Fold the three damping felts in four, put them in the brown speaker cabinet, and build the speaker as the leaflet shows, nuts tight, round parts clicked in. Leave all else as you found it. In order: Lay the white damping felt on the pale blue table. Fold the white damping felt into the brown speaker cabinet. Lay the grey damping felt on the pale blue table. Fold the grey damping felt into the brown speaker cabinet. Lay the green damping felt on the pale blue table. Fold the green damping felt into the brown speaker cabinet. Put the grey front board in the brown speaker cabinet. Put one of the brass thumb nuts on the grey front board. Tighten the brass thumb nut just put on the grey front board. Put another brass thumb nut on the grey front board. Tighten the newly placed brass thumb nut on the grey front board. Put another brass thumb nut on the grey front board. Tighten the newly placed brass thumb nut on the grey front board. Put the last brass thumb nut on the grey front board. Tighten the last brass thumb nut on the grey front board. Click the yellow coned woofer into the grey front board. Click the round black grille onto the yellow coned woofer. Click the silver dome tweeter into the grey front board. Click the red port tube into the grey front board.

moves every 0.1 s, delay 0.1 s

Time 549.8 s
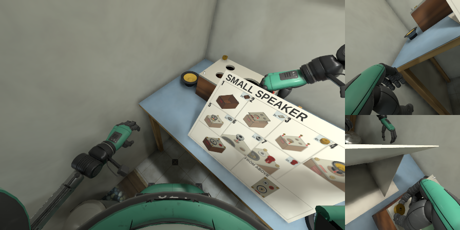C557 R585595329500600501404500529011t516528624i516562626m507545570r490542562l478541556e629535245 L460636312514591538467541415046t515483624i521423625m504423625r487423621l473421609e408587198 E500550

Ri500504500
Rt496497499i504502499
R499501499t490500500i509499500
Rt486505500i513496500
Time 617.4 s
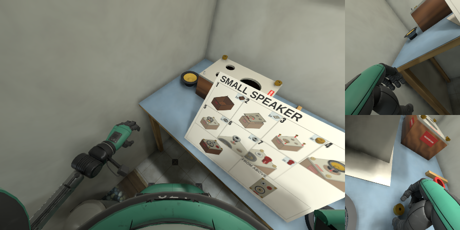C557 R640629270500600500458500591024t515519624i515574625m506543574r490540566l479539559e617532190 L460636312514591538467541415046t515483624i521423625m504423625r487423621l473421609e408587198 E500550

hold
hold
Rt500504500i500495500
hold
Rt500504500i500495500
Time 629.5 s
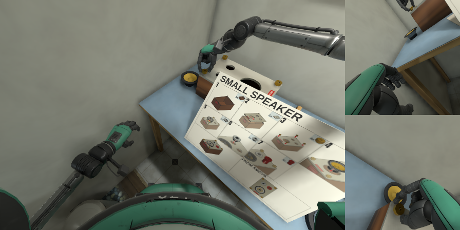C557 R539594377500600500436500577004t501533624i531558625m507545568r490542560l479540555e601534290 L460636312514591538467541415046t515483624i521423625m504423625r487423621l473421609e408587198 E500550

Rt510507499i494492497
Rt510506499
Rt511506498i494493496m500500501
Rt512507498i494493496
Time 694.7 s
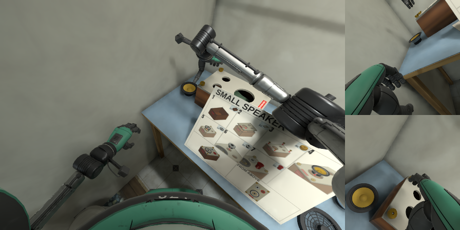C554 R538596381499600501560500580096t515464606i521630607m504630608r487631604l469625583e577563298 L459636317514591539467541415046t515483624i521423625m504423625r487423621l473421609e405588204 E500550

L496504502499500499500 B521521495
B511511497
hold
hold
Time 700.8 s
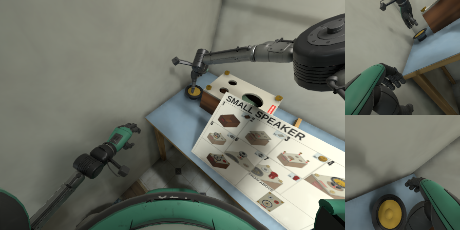C555 R531619391500600500523500597096t515477617i521616618m504617619r488618615l472615594e569532305 L459637316515591538467541415046t515483624i521423625m504423625r487423621l473421609e406588202 E500550

hold
hold
R499500499
hold
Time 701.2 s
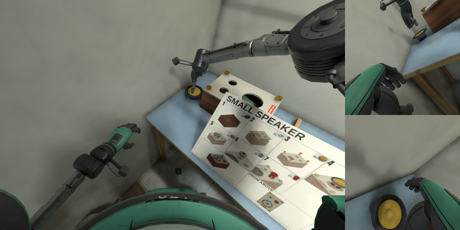C555 R532619391500600500523500597096t515477617i521616618m504617619r488618615l472615594e565528306 L459637316515591538467541415046t515483624i521423625m504423625r487423621l473421609e406588202 E500550

hold
R499502499
R499505499
R499509499e506508500
R499511500e508512499
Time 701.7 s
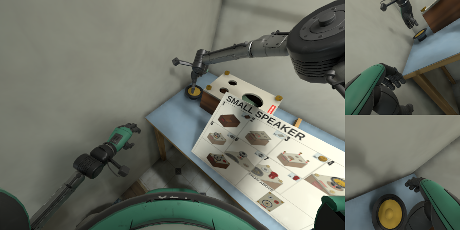C555 R532619391500600500523500597096t515477617i521616618m504617619r488618615l472615594e565528306 L459637316515591538467541415046t515483624i521423625m504423625r487423621l473421609e406588202 E500550

R500513500e507514500
R500513500e506512499
R500515499e505512499
R500514499e505512499
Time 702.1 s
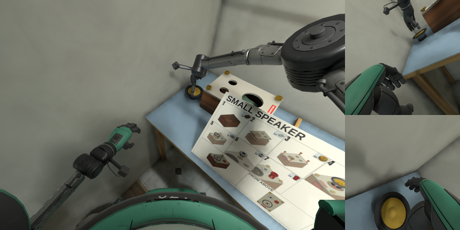C555 R532625391500600500523500597096t515477617i521616618m504617619r488618615l472615594e566534306 L459637316515591538467541415046t515483624i521423625m504423625r487423621l473421609e406588202 E500550

R499514499e505512498
R499513500e504512498
R499514499e503513499
R499512499e504511498
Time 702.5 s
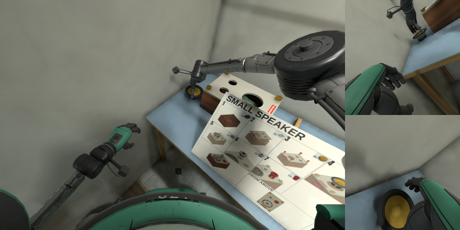C555 R532630391500600500523500597096t515477617i521616618m504617619r488618615l472615594e566539306 L459637316515591538467541415046t515483624i521423625m504423625r487423621l473421609e406588202 E500550

R499510499e505509498
R499506500e506507498
R499504499
hold
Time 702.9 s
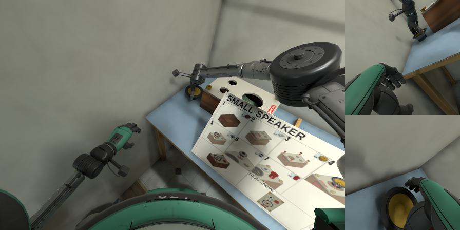C555 R532634391500600500523500597096t515477617i521616618m504617619r488618615l472615594e566543305 L459637316515591538467541415046t515483624i521423625m504423625r487423621l473421609e406588202 E500550

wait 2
Rt500506503i500495503m500494503r500495503l500495504
R499500500t500512506i500490506m500489506r500490507l500490508
Ri500489507m500488506r500489506l500489508
Ri500489504m500489503r500488503l500491506
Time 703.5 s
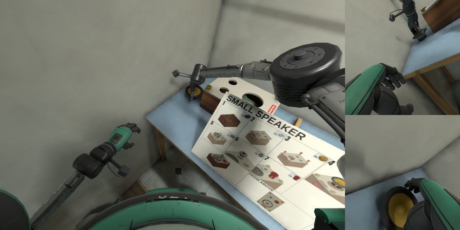C555 R532634391500600500523500597096t515482620i521612621m504612622r488613618l472610598e566544305 L459637316515591538467541415046t515483624i521423625m504423625r487423621l473421609e406588202 E500550

Rt500508503i500499501m500495501r500487501l500491505
Rt500510503i499496501m500501500r500497500l500498501
Rt501522505i499493502m501500500r500502500
Rt501530504i499487503m500496500
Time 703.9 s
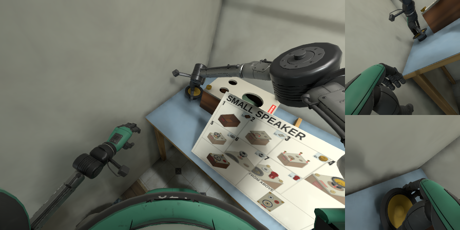C555 R532633392500600500523500597096t515485622i521607624m504605625r487601621l472599605e566544305 L459637316515591538467541415046t515483624i521423625m504423625r487423621l473421609e406588202 E500550

Rt501529504m500494500r500498501
Rt501529504i500485504m500492501r500494501l500499500
hold
Ri500486504r501496501
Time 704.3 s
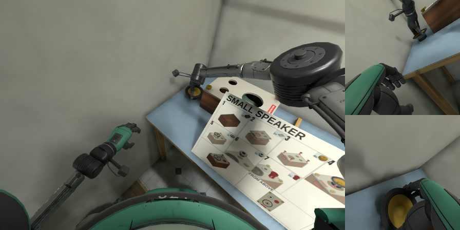C555 R532633392500600500523500597096t515488623i521606624m504605625r487602622l472601604e566544305 L459637316515591538467541415046t515483624i521423625m504423625r487423621l473421609e406588203 E500550

hold
hold
R498500499
R498497499e509500498
R498493500e510500498
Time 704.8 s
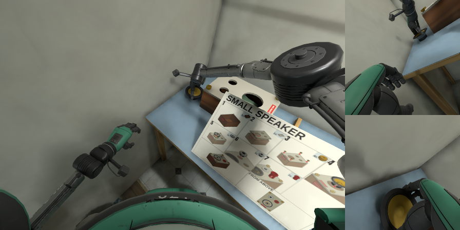C555 R532633392500600500524500597096t514487622i521605624m504604625r487601622l472600604e566543305 L459637316515591538467541415046t515483624i521423625m504423625r487423621l473421609e406588203 E500550

R499489500e511497498
R500487499t501528505i499490503e511493499
R499489498t501517500i499489501m500493500l501497502e510492499
R499487500l501496502e509491499
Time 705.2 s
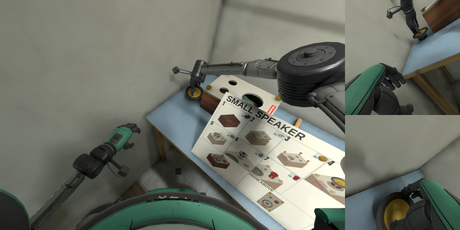C555 R532629391500600500523500597068t516513627i521594628m504598626r488598623l472600604e569543305 L459637316515591538467541415046t515483624i521423625m504423625r487423621l473421609e406588202 E500550

R499486500t500507499i500493500l500496502e509490499
R500488499t499491497i501494497m500487499r499484499l500490503
R500493499t499484498i501501498m500494500r499489499l500494502
R499497500t499483498i500506498m500499500r500496499l500497501
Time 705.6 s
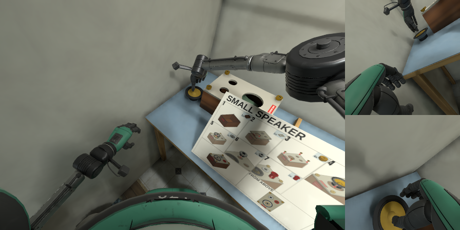C555 R532624391500600500523500597050t516521626i521583627m504590626r488593623l472594607e570539305 L459637316515591538467541415046t515483624i521423625m504423625r487423621l473421609e406588202 E500550

Rm500504500l501500501
R499500499t500497500i500502500m500501500r500501500l500499501
Rt500494500i500505500m500505500r500505500l500503499
R500501499500501500500t500489500i500510500m500511500r500511500l500509496
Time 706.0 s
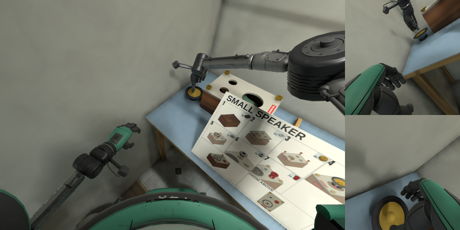C555 R532623391500600500523500597068t515505624i521589626m504588625r488589622l473590609e571539305 L459637316515591538467541415046t515483624i521423625m504423625r487423621l473421609e406588202 E500550

R499502499500502500500t500485499i500512500m500516500r500515500l500512495
R499502498500503500500t500484496i500516496m500517497r500515498l500514492
R499502498501503500500t500484493i500516493m500517494r500516494l499515490
R499503498500503500500t500484492i500517491m500515492r500512493l499516488
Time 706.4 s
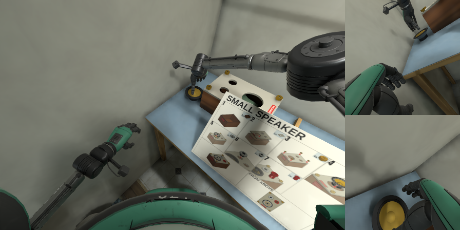C555 R532623391500600500526500597096t515489623i521604625m504605625r487604622l472603603e570539305 L459637316515591538467541415046t515483624i521423625m504423625r487423621l473421609e406588202 E500550

R499503498500504500500t498483490i500519488m500516489r500518488l498515487
R498502498500504500500t500485489i500518487m500513490r500513491
R499502498500504500500t501490491i500513489m500511491r500510492l499506494
R499503498500503500500i500506493m500506495r500506495l499504495
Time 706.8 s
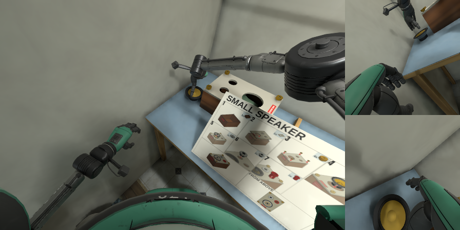C555 R532624391500600500531500595096t514468612i521624614m504625613r487625610l470621588e569539305 L459637316515591538467541415046t515483624i521423625m504423625r487423621l473421609e406588202 E500550

R499503498500503500500
R499503498500504500500
R499502498500504500500r500501499
R499503497501503500500
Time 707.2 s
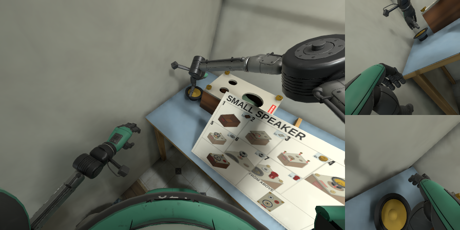C555 R532625390500600500536500593096t515464607i521630607m504631608r487630605l470624584e568540305 L459637316515591538467541415046t515483624i521423625m504423625r487423621l473421609e406588202 E500550

R499503497501503499500
R499503498500503499500
R499502499500503500500
hold
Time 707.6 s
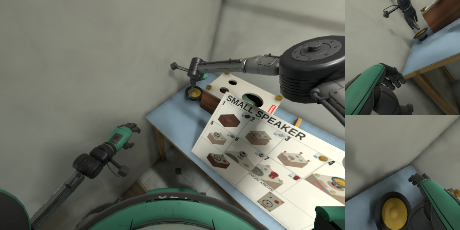C555 R532626389500600500540500592096t515464607i521630607m504631608r487631604l469625584e568541305 L459637316515591538467541415046t515483624i521423625m504423625r487423621l473421609e406588202 E500550

R499501499500501500500
hold
hold
hold
Re503495500
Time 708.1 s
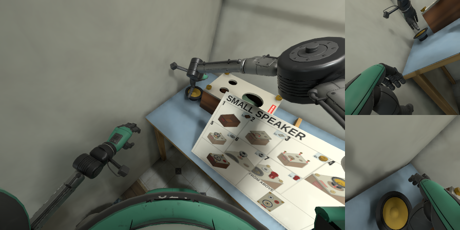C555 R532627389500600500542500591096t515464607i521630607m504631608r487631604l469625584e567541305 L459637316515591538467541415046t515483624i521423625m504423625r487423621l473421609e406588202 E500550

Re499489501
R499500499e495485502
Rt500500499e493483501
Re490483501
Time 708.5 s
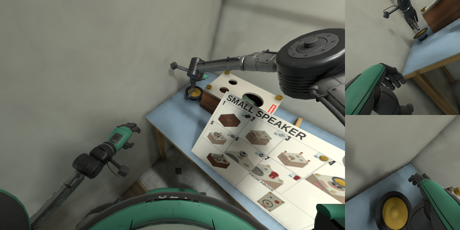C555 R532626389500600500542500591096t515464607i521630607m504631608r487631604l469625584e565538306 L459636316515591538467541415046t515483624i521423625m504423625r487423621l473421609e406588202 E500550

Re489484501
Re493488500
hold
hold
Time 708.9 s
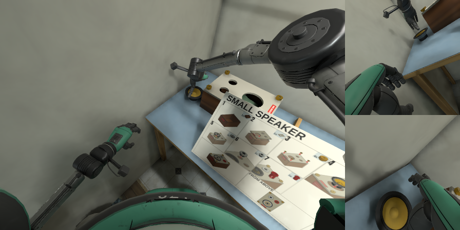C555 R532627389500600500542500591096t515464606i521630607m504631608r487631604l469625584e560532306 L459637316515591538467541415046t515483624i521423625m504423625r487423621l473421609e406588202 E500550

hold
hold
R499502500
R499503500
R499505499
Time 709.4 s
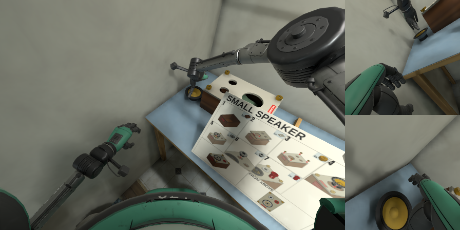C555 R532627389500600500542500591096t515464606i521630607m504631608r487631604l469625584e559532306 L459637316515591538467541415046t515483624i521423625m504423625r487423621l473421609e406588202 E500550

R499506499e507506500
R499507499e507508500
R500507499e507507500
R500505500e505505500
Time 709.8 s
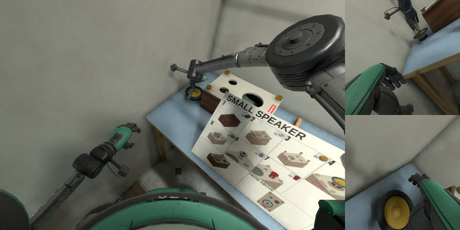C555 R532629389500600500542500591096t515464606i521630607m504631608r487631604l469625584e560535306 L459637316515591538467541415046t515483624i521423625m504423625r487423621l473421609e406588202 E500550

R499507499e505506500
R499506500e505506499
R499507499
R499506499
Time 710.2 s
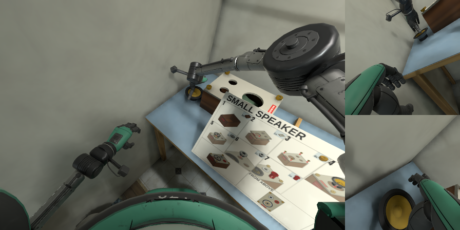C555 R532631389500600500542500591096t515464606i521630607m504631608r487631604l469625584e560538306 L459637316515591538467541415046t515483624i521423625m504423625r487423621l473421609e406588202 E500550

R499507499 L499501499
R499506500
R499506500e506507499
R499507499e507508499
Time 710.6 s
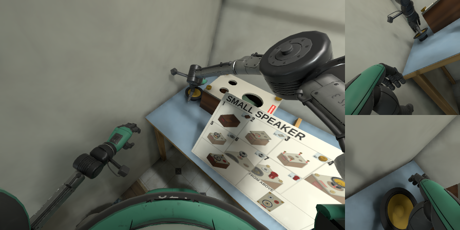C555 R532634389500600500542500591096t515464606i521630607m504631608r487631604l469625584e559540306 L459637316515591538467541415046t515483624i521423625m504423625r487423621l473421609e406588202 E500550

R500506499e506507500
R499506499e504505500
R499506500e504506499
R499506500500500500500e504507499
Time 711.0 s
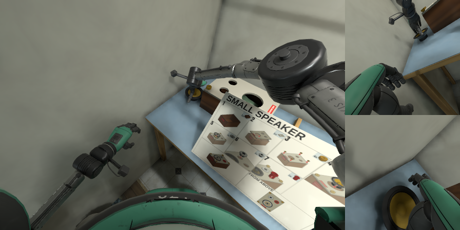C555 R532636389500600500542500591096t515464606i521630607m504631608r487631604l469625584e560543306 L459636316515591538467541415046t515483624i521423625m504423625r487423621l473421609e406588202 E500550

R499506499e505506499
R499505499e505506500
R499503500
hold
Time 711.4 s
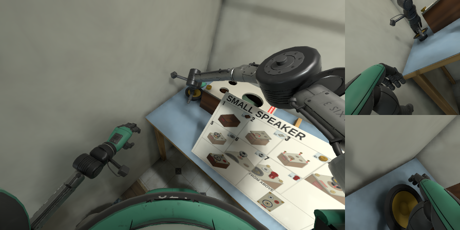C555 R532639389500600500542500591096t515464606i521630607m504631608r487631604l469625584e560546305 L459637316515591538467541415046t515483624i521423625m504423625r487423621l473421609e406588202 E500550

hold
hold
Rt500504505i500495504m500495504r500496504l501496505
Rr500495504l502495506
Ri500495504m500495504r500495504
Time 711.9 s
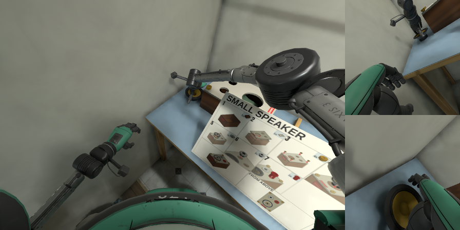C555 R532639389500600500542500591096t515466608i521627609m504628610r487629606l470622587e560546305 L459636316515591538467541415046t515483624i521423625m504423625r487423621l473421609e406588202 E500550

Rt500498497i500496503m500495504r500495504l501495505
Ri500496504m500495504r500496504l501495505
Rm500495504r500496504l501495504
Rt500499499i500496504m500495504r500495504l500495504
